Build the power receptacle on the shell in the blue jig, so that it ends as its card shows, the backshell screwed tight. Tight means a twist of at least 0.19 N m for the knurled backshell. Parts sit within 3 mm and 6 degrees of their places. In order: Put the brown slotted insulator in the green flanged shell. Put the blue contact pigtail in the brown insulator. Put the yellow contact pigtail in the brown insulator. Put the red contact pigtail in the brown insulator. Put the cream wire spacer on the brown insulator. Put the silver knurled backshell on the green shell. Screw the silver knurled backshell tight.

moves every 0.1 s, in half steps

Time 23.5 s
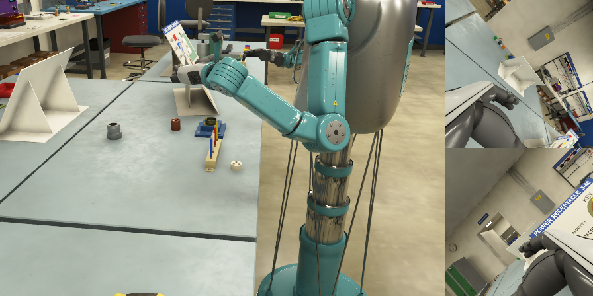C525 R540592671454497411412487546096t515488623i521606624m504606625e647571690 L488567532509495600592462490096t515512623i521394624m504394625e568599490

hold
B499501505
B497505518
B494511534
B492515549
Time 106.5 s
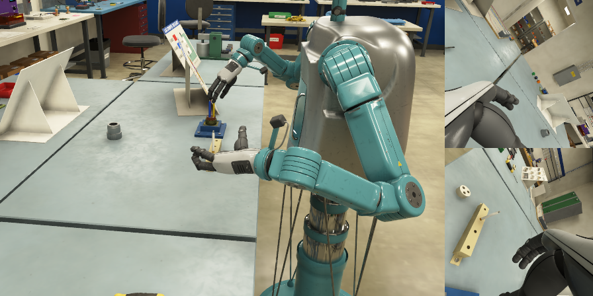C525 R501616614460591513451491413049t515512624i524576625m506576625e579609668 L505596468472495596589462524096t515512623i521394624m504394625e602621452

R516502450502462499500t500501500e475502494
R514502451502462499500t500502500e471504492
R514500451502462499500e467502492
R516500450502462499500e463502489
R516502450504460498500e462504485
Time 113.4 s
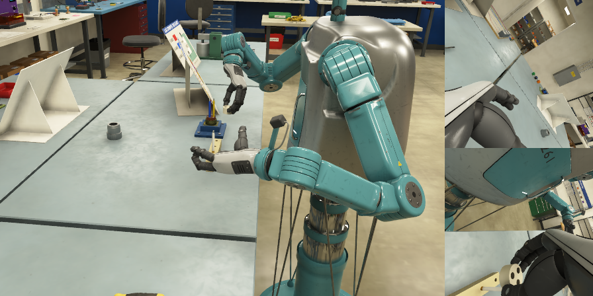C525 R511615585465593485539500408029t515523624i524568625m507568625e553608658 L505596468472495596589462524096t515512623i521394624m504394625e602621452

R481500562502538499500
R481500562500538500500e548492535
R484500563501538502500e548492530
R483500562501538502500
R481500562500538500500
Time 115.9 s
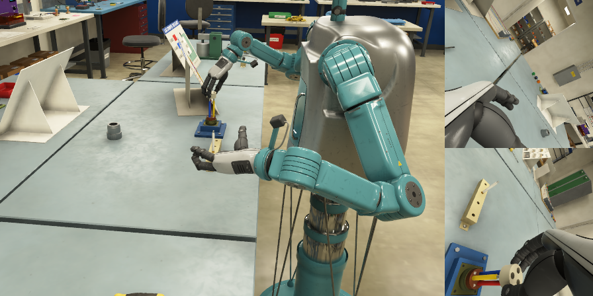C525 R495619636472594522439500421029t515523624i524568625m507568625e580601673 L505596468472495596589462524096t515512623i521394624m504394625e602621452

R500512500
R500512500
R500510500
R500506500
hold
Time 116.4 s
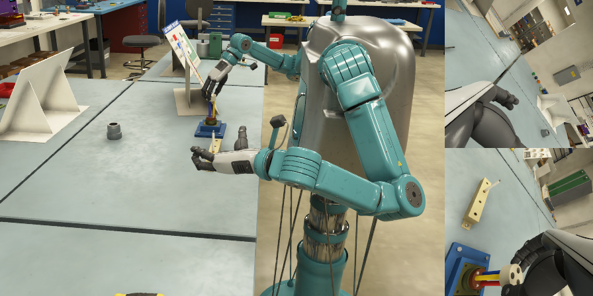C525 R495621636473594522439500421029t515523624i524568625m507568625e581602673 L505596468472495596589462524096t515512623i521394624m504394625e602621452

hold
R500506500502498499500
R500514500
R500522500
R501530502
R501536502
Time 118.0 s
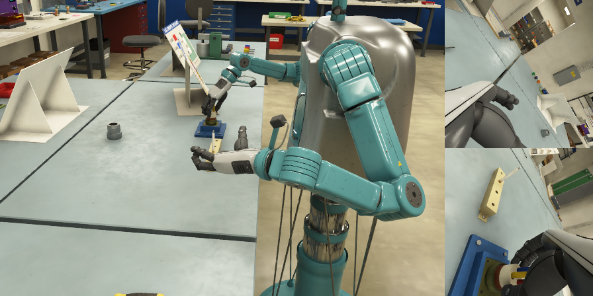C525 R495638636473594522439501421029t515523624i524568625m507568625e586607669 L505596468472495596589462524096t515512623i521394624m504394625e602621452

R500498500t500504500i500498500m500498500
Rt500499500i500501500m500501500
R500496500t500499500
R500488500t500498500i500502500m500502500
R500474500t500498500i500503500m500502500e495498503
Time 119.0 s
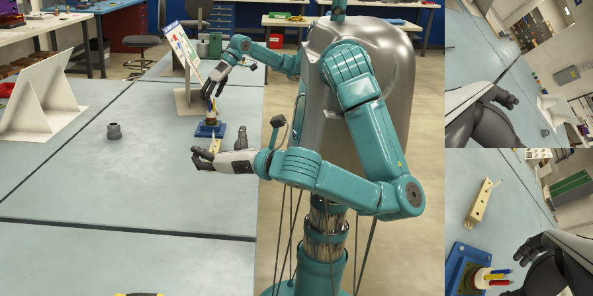C525 R495620636473594522439501421054t515512625i524581625m506582625e581601673 L505596468472495596589462524096t515512623i521394624m504394625e602621452

R500464500
R500484500
R500494500
hold
hold
hold
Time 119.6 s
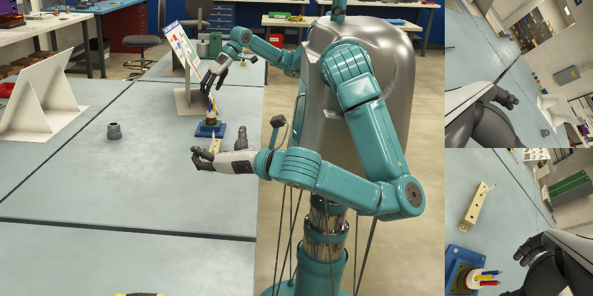C525 R495615636473594522439501421055t515512625i524582625m506582625e579599674 L505596468472495596589462524096t515512623i521394624m504394625e602621452

B500501506
B501503518
B502506531
B503509542
B504511552
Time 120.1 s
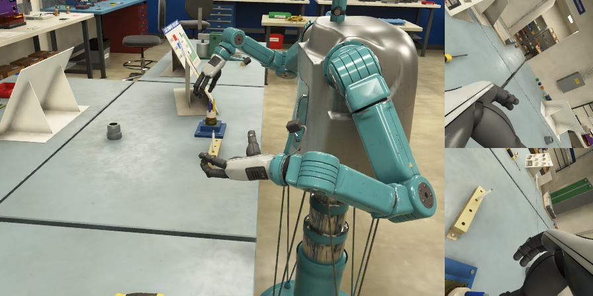C525 R487616625471594519446501416055t515512625i524582625m506582625e567599670 L511596458464495593587462532096t515512623i521394624m504394625e609621451

B504512561
B504513568
R500500500 B504514573
B504515575
B505515576
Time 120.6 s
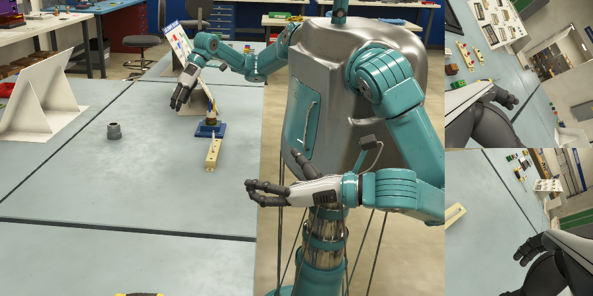C525 R469616588468594511470501405055t515512625i524582625m506582625e534599652 L535596432441495581576462553096t515512623i521394624m504394625e632621451

B505515574
B504514571
B504513565
B504511557
B503509548
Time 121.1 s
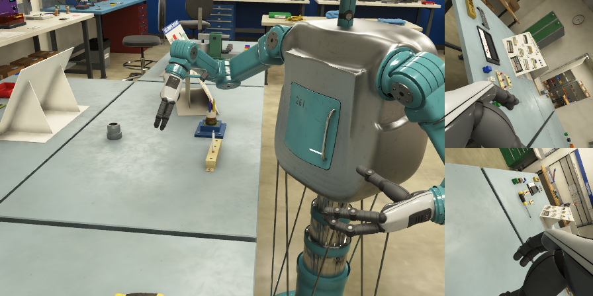C525 R460616546466594503495501400055t515512625i524582625m506582625e507599625 L564596413422495563559462571096t515512623i521394624m504394625e653621456

B502507537
B502505525
B501503513
hold
hold
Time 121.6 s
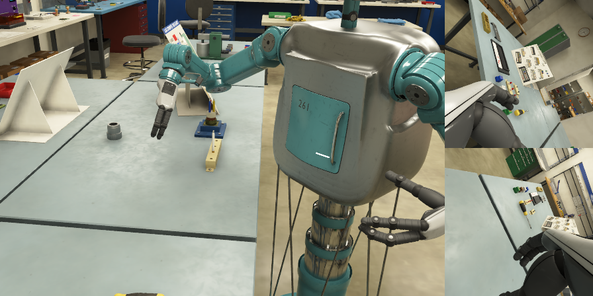C525 R460616533466594500504501400055t515512625i524582625m506582625e500599615 L575596409417495556553462576096t515512623i521394624m504394625e660621459

hold
hold
hold
E491499
E469498
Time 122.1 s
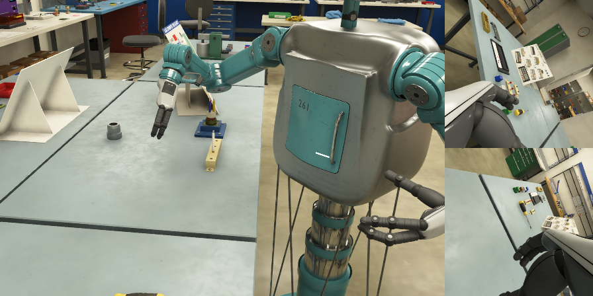C525 R460616533465594500504501400055t515512625i524582625m506582625e501599615 L574596409417495556553462575096t515512623i521394624m504394625e660621459

E437495
E404492
E378490
E363489
E363489
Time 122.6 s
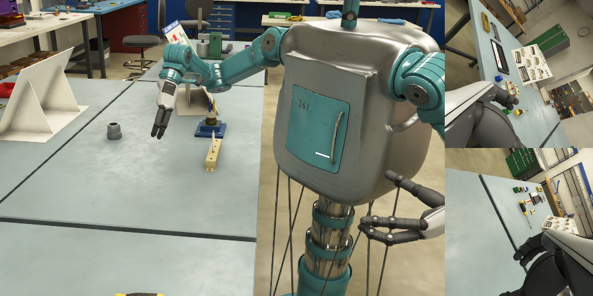C525 R460616533466594500504501400055t515512625i524582625m506582625e501599615 L574596409417495556553462575096t515512623i521394624m504394625e660621459

E376489
E401491
E436494
hold
hold
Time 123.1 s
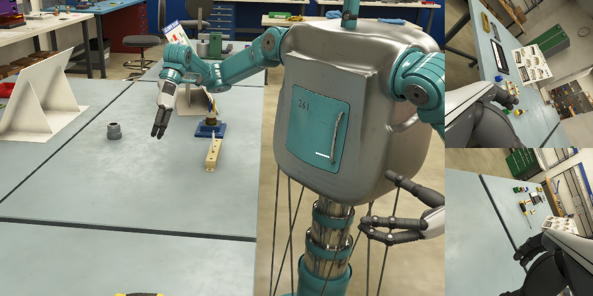C525 R460616533465594500504501400055t515512625i524582625m506582625e501599615 L574596409417495556553462576096t515512623i521394624m504394625e660621459

hold
hold
hold
hold
R496502507500504500500
R489504517499510499500
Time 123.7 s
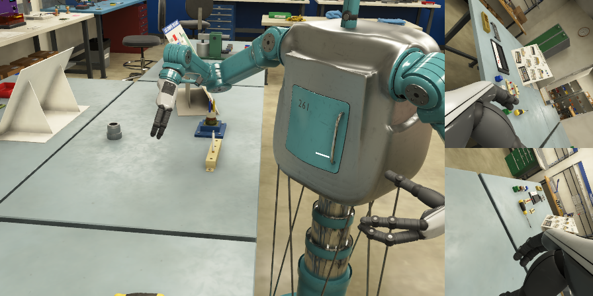C525 R460616534466594500502501400055t515512625i524582625m506582625e501599616 L574596409417495556553462575096t515512623i521394624m504394625e660621459

R478508534497520497500
R468512547496528496500
R461516557494534494500
R459518561493536493500
R458518562493538496500
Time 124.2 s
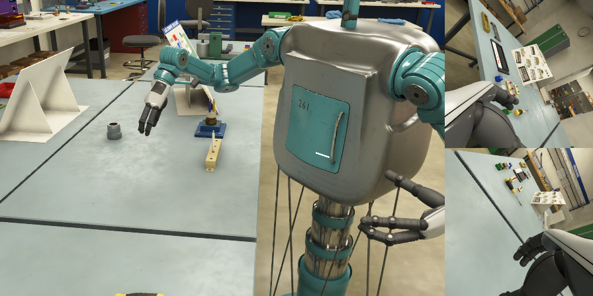C525 R451620547471596504475496403055t515512625i524582625m506582625e508600621 L574596409417495556553462576096t515512623i521394624m504394625e660621459

R457516564493538496500
R457516564494538494500
R457518564494536494500e518518498
R457518564494538494500
R458518562494538494500
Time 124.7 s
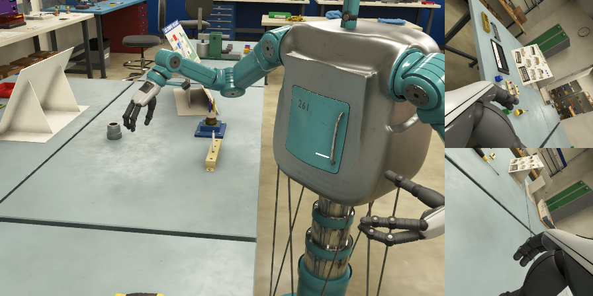C525 R439624564478597507443493418055t515512625i524582625m506582625e514605622 L574596409417495556553462575096t515512623i521394624m504394625e660621459

R458516562494538494500
R457516564494538494500
R457516564496538496500
R457518564496536496500
R457518564494538494500
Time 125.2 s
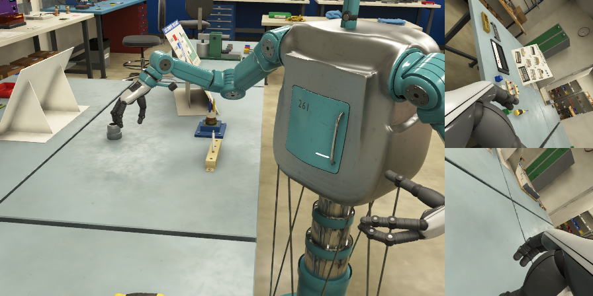C525 R428629581486599507419493442055t515512625i524582625m506582625e515606621 L574596409417495556553462576096t515512623i521394624m504394625e660621459

R457516564494538494500
R457516564494538494500
R457516564494538494500
R457518564494538494500
R457518564496538496500
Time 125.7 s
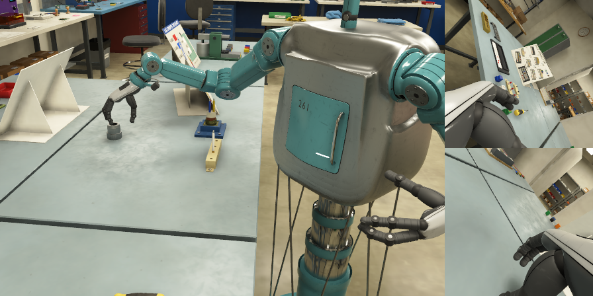C525 R417633597494600505404496473055t515512625i524582625m506582625e510605619 L574596409417495556553462576096t515512623i521394624m504394625e660621459

R457516564494538497500
R457516564493536496500
R459516561494534494500
R465514555496532496500
R475510540499524499500
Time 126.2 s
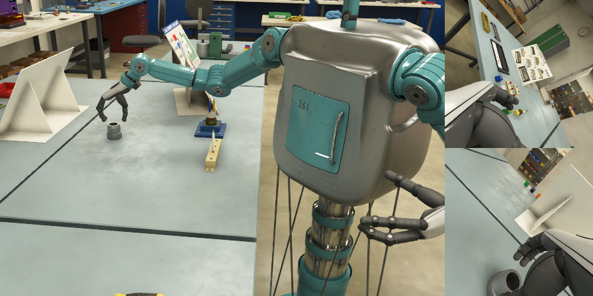C525 R407637613500600500400500504055t515512625i524582625m506582625e503602616 L574596409417495556553462576096t515512623i521394624m504394625e660621459

R485506524499514499500
R492502511500506500500
hold
hold
hold
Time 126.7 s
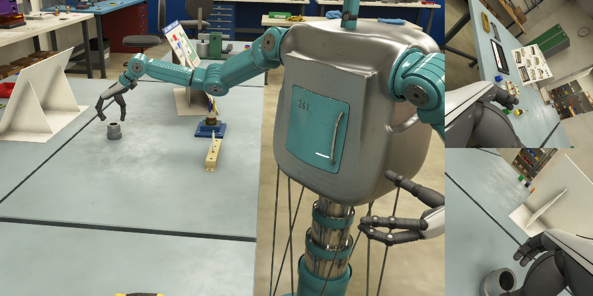C525 R405638615500600500400500508055t515512625i524582625m506582625e501601615 L574596409417495556553462576096t515512623i521394624m504394625e660621459

R499510501
R497522503
R499536501
R499540501
R501536501
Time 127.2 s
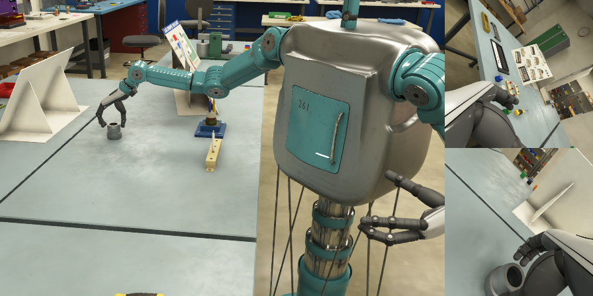C525 R405645615500600500400500508055t515512625i524582625m506582625e501602613 L574596409417495556553462576096t515512623i521394624m504394625e660621459

R500526500
R500518500
R500506500
hold
hold
hold
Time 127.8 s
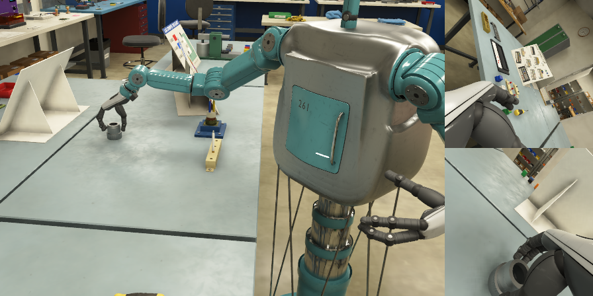C525 R405648615500600500400500508055t515512625i524582625m506582625e501603612 L574596409417495556553462576096t515512623i521394624m504394625e660621459

Rt500506500i500495500m500495500
hold
Rt500506500i500495500m500495500
Rt500505500i500495500m500495500
Rt500499500i500495500m500495500
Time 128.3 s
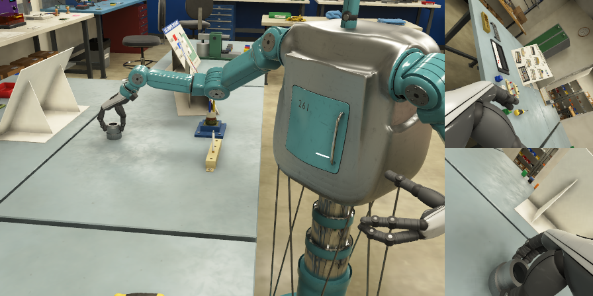C525 R405648615500600500400500508043t515518625i524576625m506576625e501603612 L574596409417495556553462576096t515512623i521394624m504394625e660621459

Ri500495500m500495500
Rt500505499i500499500m500499500
Rt501514498i499498500m500498499
Rt502521496i499495499m500495498
Ri499492498m500492497
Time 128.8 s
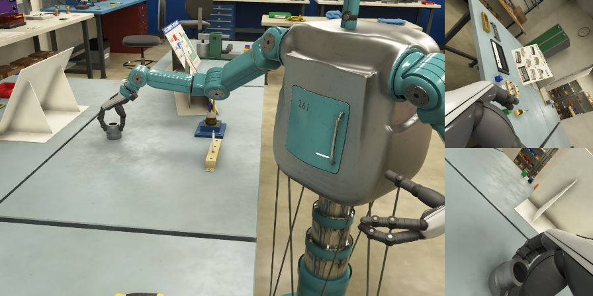C525 R405648615500600500400500508040t515520624i524575626m506575625e501603612 L574596409417495556553462576096t515512623i521394624m504394625e660621459

Rt501519496i499489498m500489497
hold
hold
Re500492506
Re500478520
Re500466531
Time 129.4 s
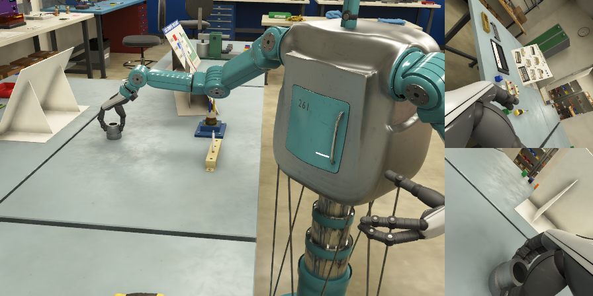C525 R405648615500600500400500508039t515520624i524574625m507574625e501601614 L574596409417495556553462576096t515512623i521394624m504394625e660621459

Re499460535
Re497458531
Re496458527
Re493456524
Re492456520
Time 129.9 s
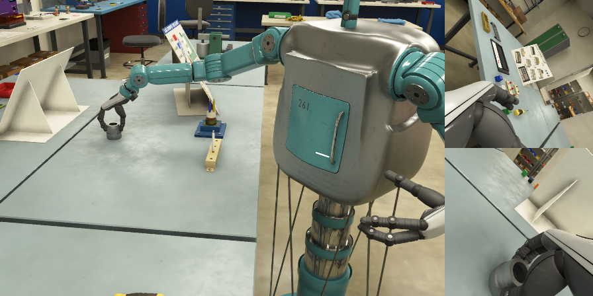C525 R405648615500600500400500508039t515520624i524574625m507574625e501591622 L574596409417495556553462575096t515512623i521394624m504394625e660621459

Re493458516
Re489460511
Re489462509
Re492466506
Re492472503
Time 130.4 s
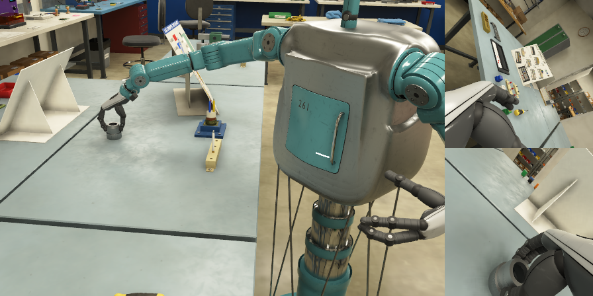C525 R405648615500600500400500508039t515520624i524574625m507574625e498581625 L574596409417495556553462575096t515512623i521394624m504394625e660621459

Re493474501
R500492500
R500478500
R500454500
R500426500
